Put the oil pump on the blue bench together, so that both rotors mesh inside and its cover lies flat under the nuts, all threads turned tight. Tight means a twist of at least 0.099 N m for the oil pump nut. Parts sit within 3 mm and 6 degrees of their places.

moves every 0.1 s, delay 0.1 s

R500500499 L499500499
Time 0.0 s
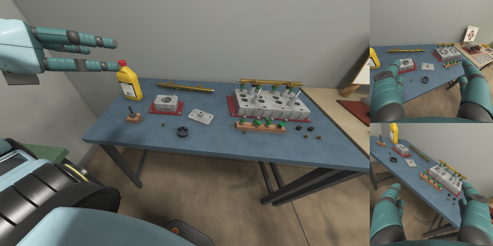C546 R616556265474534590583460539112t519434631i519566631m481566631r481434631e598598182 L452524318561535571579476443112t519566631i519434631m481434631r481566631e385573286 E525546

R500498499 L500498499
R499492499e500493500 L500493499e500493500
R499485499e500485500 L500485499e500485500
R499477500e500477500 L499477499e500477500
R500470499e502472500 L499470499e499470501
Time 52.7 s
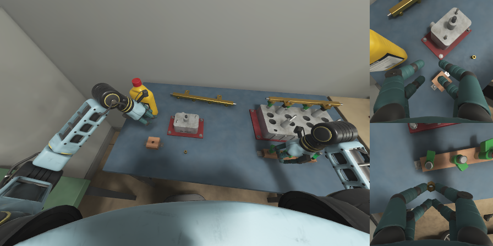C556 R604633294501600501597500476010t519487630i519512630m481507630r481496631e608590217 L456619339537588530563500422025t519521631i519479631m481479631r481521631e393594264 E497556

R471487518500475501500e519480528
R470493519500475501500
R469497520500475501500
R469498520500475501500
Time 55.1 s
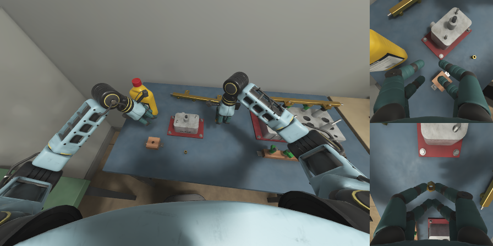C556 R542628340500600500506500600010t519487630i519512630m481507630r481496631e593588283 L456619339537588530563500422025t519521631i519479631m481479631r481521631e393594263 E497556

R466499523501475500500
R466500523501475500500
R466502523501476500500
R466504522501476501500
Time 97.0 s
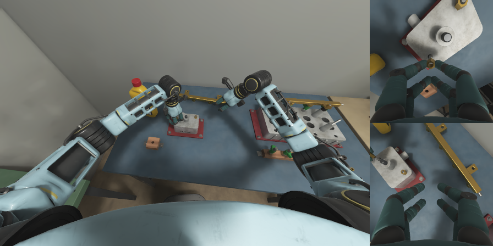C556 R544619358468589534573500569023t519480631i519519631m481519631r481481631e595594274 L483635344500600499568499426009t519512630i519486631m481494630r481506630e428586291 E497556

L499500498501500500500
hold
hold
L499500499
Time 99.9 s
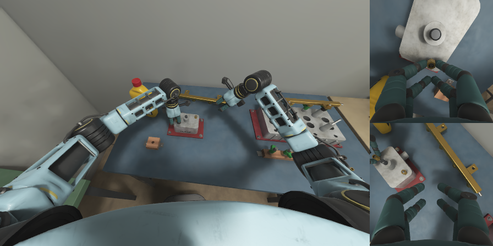C556 R544619358468589534573500569023t519480631i519519631m481519631r481481631e595594274 L483640346500600500532500405013t519514631i519485631m481493630r481507630e428584293 E497556

Lt500503501i500497501r500509501
Li500500501m500493501
Li500501500
hold
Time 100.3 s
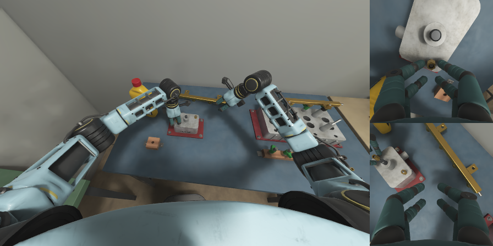C556 R544619358468589534573500569023t519480631i519519631m481519631r481481631e595594274 L483640346500600500532500405022t519519631i519481631m481484631r481516631e428584292 E497556

Lr500501500
Lr500501500
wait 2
L493500496
L488500493
L489501489
L496500488
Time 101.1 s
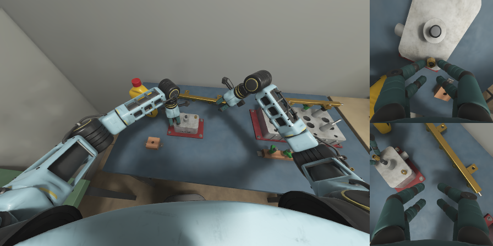C556 R543619358468589534573500569023t519480631i519519631m481519631r481481631e595594274 L481640345500600500532500405020t519519631i519482631m481482631r481518631e426584292 E497556

L504500494
L511499501
L516499503
L518499503e520500503
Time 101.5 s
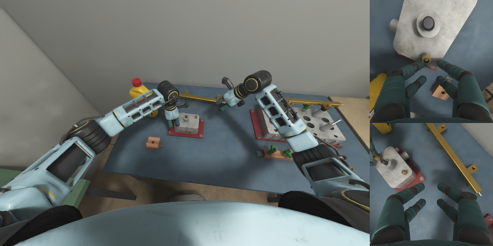C556 R544619358469589534573500569023t519480631i519519631m481519631r481481631e596594275 L482640344500600500532500405021t519519631i519481631m481482631r481518631e425585292 E497556

L512500509
L501500516i500504500
L491499511i500503500
L485499502i500501500
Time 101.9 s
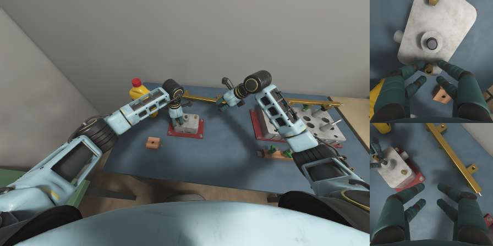C556 R543620358468589534573500569023t519480631i519519631m481519631r481481631e595594274 L485640347500600500532500405021t519519631i519481631m481482631r481518631e431584293 E497556

L481499496
L480500495
L488499488t500498499
L499500481t500497499
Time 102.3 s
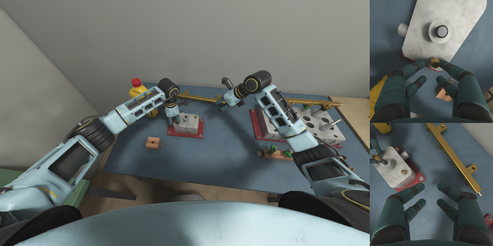C556 R543619358468589534573500569023t519480631i519519631m481519631r481481631e595594274 L480640348500600500532500405023t519521632i519482631m481482631r481518631e427584292 E497556

L509500485
L513500496
L517499502
L518499503
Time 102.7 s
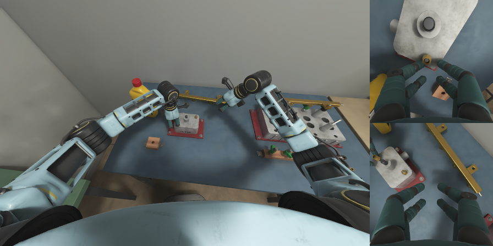C556 R544619358469589534573500569023t519480631i519519631m481519631r481481631e595594274 L482640344500600500532500405021t519518631i519481631m481482631r481518631e426585291 E497556

L511499509
L501499515i500504499
L491499511
L485499501i500501500
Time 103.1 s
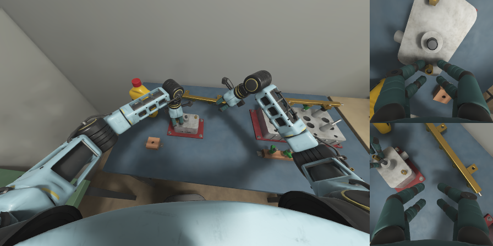C556 R543620358468589534573500569023t519480631i519519631m481519631r481481631e595594274 L485640347500600500532500405021t519518631i519481631m481482631r481518631e430584293 E497556

L481500496
L480500495
L487500488
L498500482e490509493
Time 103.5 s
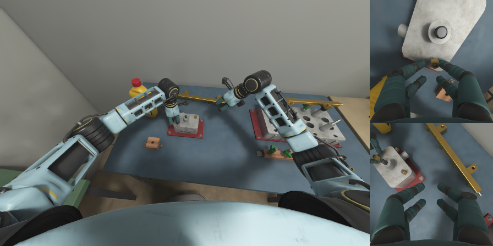C556 R543619358468589534573500569023t519480631i519519631m481519631r481481631e595594274 L481640348500600500532500405022t519520632i519482631m481482631r481518631e426584293 E497556

L508500486
L513500496
L517499501
L518499502
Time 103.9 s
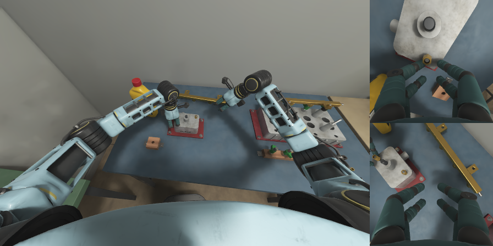C556 R544619358469589534573500569023t519480631i519519631m481519631r481481631e595594274 L482640344500600500532500405021t519518631i519481631m481482631r481518631e426585291 E497556

L511499509
L501499516i500505499
L491499512
L485499502i500501499
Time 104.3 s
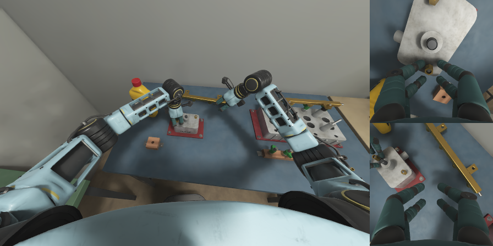C556 R543619358468589534573500569023t519480631i519519631m481519631r481481631e595594274 L485640347500600500532500405021t519518631i519481632m481482631r481518631e431584293 E497556

L481500496
L480500494i500499500
L487500488
L497500481
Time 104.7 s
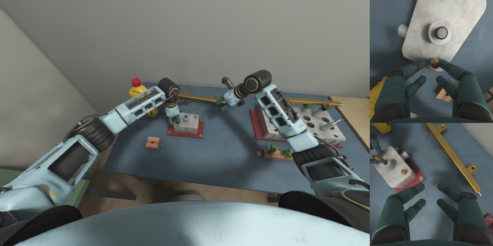C556 R543619358468589534573500569023t519480631i519519631m481519631r481481631e595594275 L481640348500600500532500405022t519520632i519482631m481482631r481518631e426584293 E497556

L507500486
L513500496
L517499501
L518499502
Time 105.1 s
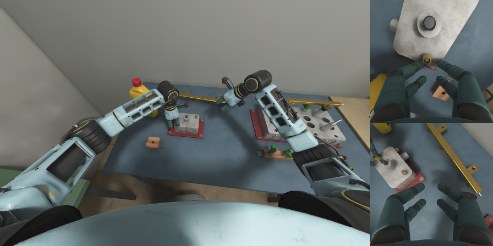C556 R544619358469589534573500569023t519480631i519519631m481519631r481481631e596594274 L482640344500600500532500405020t519518631i519481631m481482631r481518631e425585291 E497556

L511499509i500503499
L501500516
L491499512
L486499502i500501500e493503496
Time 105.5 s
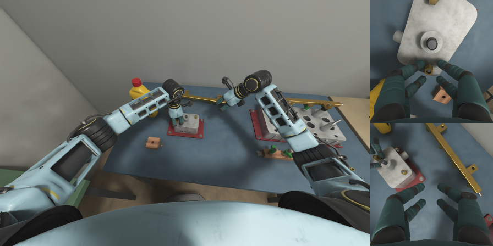C556 R543619358468589534573500569023t519480631i519519631m481519631r481481631e595594274 L485640347500600500532500405021t519518631i519481631m481482631r481518631e430583293 E497556

L481499496
L480500495
L487500488
L497500481
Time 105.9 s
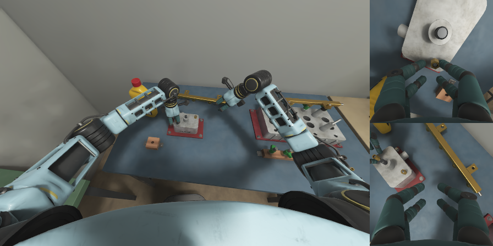C556 R543619358468589534573500569023t519480631i519519631m481519631r481481631e595594274 L481640348500600500532500405022t519520632i519482631m481482631r481518631e427584292 E497556

L508501485
L513500496
L517499501
L518499502t500501500
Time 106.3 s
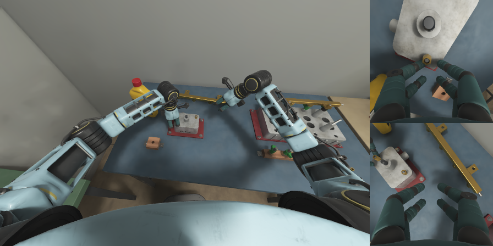C556 R544619358469589534573500569023t519480631i519519631m481519631r481481631e596594274 L482641344500600500532500405020t519518631i519481631m481482631r481518631e426586291 E497556

L513499504
L505500508i500504499
L499500507i500504499
hold
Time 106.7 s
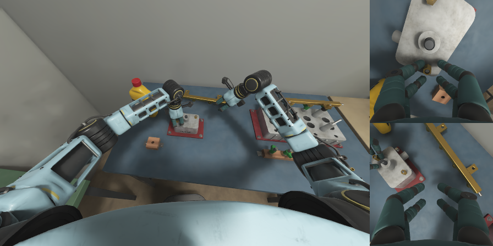C556 R543619358468589534573500569023t519480631i519519631m481519631r481481631e595594274 L486640346500600500532500405022t519519631i519481631m481482631r481518631e430584292 E497556

hold
Li500499500
Li500499500
hold
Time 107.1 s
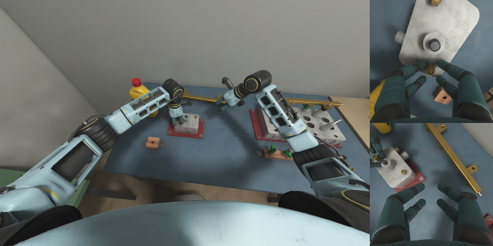C556 R544619358468589534573500569023t519480631i519519631m481519631r481481631e595594274 L486641347500600500532500405021t519519631i519482631m481482631r481518631e431584293 E497556

L498499502
L497499507
L493498507
L489499500
L484499495
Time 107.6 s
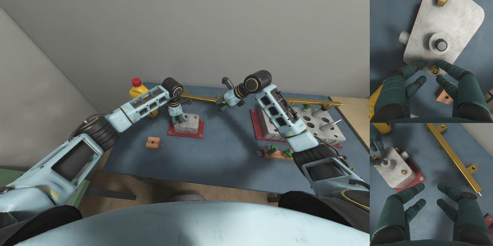C556 R544619358468589534573500569023t519480631i519519631m481519631r481481631e595594274 L485640349500600500532500405021t519519631i519481631m481482631r481518631e432583293 E497556

L481500494
L483500491t499498500
L492500483
L502500483t500496499
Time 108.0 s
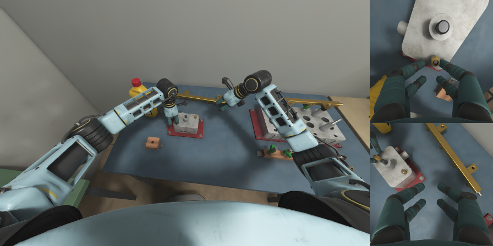C556 R543619358468589534573500569023t519480631i519519631m481519631r481481631e595594275 L479640347500600500532500405022t519520631i519481631m481482631r481518631e426584293 E497556

L511500491t500499500
L516499499
L519499501
L515499505i500502500
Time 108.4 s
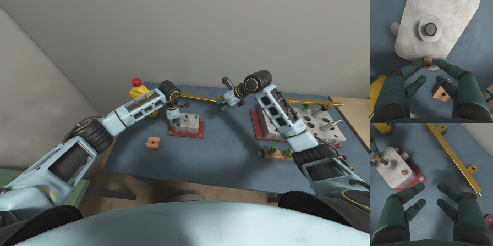C556 R544619358469589534573500569023t519480631i519519631m481519631r481481631e595594274 L483640344500600500532500405022t518518631i519479631m481482631r481518631e426585292 E497556

L505499514
L494499515i500504499
L487500507
L483500498i500501500e489504496
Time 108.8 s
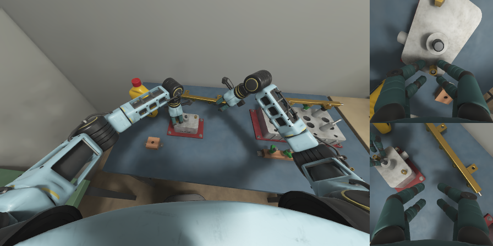C556 R543619358468589534573500569023t519480631i519519631m481519631r481481631e595594274 L485640349500600500532500405020t518518631i519482631m481482631r481518631e431583294 E497556

L480500496e486505495
L483500492i500499500
L491500483t500497499
L502500482
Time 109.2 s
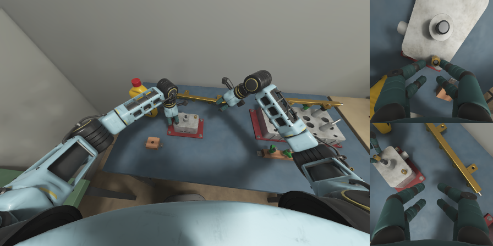C556 R543619358468589534573500569023t519480631i519519631m481519631r481481631e595594275 L479641347500600500532500405022t519520632i519482631m481482631r481518631e426584292 E497556

L511500491
L516499500
L519499502
L515499505
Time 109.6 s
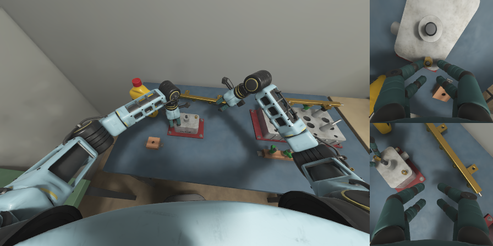C556 R544619358469589534573500569023t519480631i519519631m481519631r481481631e596594274 L483641345500600500532500405022t519518631i519480631m481482631r481518631e427585292 E497556

L505500513i500503500
L494500515i500503500
L487499507i500502500
L483500498
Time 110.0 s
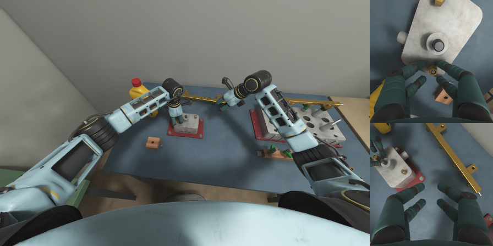C556 R543619358468589534573500569023t519480631i519519631m481519631r481481631e595594274 L485641349500600500532500405020t519518631i519482631m481482631r481518631e431583293 E497556

L480500496i500499500
L483500491i500499500
L491500483
L502500483
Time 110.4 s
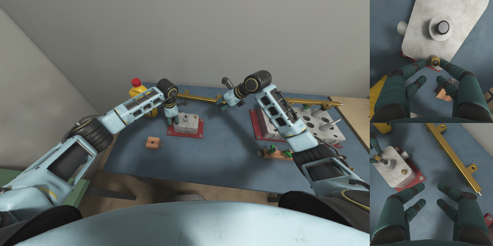C556 R543619358468589534573500569023t519480631i519519631m481519631r481481631e595594275 L479641347500600500532500405022t519520631i519482631m481482631r481518631e426584293 E497556

L510500491
L516500499
L519499501e519501503
L516499505
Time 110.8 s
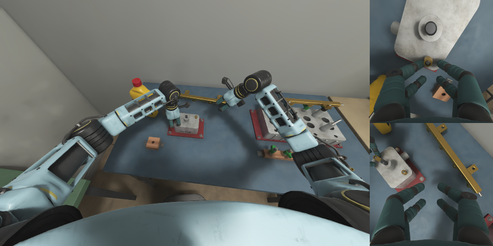C556 R544619358469589534573500569023t519480631i519519631m481519631r481481631e596594274 L483641345500600500532500405022t519518631i519480631m481482631r481518631e426585292 E497556

L506500514i500503499
L495500515i500504499
L488499507i500503500
L483499498t500501500i500501500
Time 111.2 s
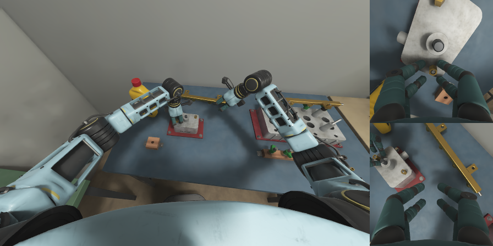C556 R543619358468589534573500569023t519480631i519519631m481519631r481481631e595594274 L485640349500600500532500405020t519518631i519482631m481482631r481518631e431584293 E497556

L480500496
L483500492i500499500
L492500483t499497500
L502500482
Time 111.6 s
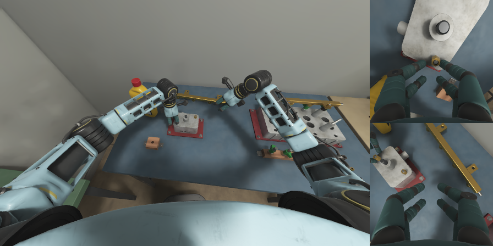C556 R543619358468589534573500569023t519480631i519519631m481519631r481481631e595594275 L480640347500600500532500405022t519520631i519482631m481482631r481518631e426584292 E497556

L510500491
L515500499
L519500502
L516500505
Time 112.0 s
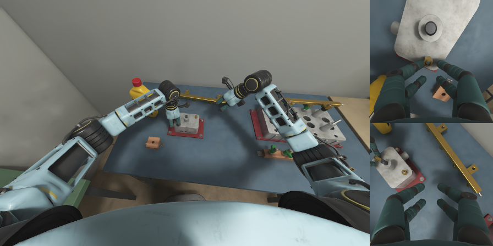C556 R544619358469589534573499569023t519480631i519519631m481519631r481481631e596594275 L483640345500600500532500405021t518517631i519480631m481482631r481518631e427585292 E497556

L506500514
L495500515t501501500i500504500
L488500507i500502500
L483500498i500501500
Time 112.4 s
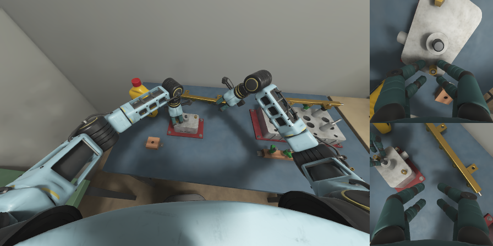C556 R543619358468589534573500569023t519480631i519519631m481519631r481481631e595594275 L485640349500600500532500405020t519518631i519482631m481482631r481518631e431583294 E497556

L480500496
L482500494i500499500
L489500491t499497499
L496500490
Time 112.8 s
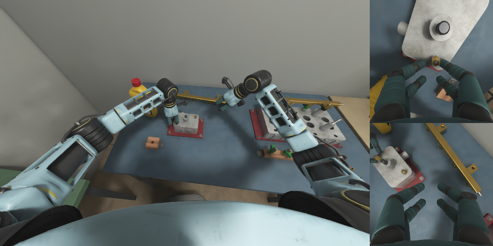C556 R543619358468589534573500569023t519480631i519519631m481519631r481481631e595594275 L479640348500600500532500405022t519521632i519482631m481482631r481518631e426584293 E497556

L500500492
hold
hold
hold
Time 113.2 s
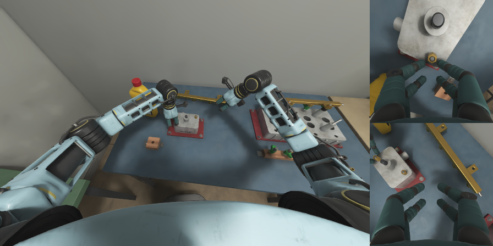C556 R544619358468589534573500569023t519480631i519519631m481519631r481481631e595594274 L480640345500600500532500405021t519518631i519481631m481482631r481518631e424584291 E497556

Li500501500
L499500498e502503498
L500500493
L503500489
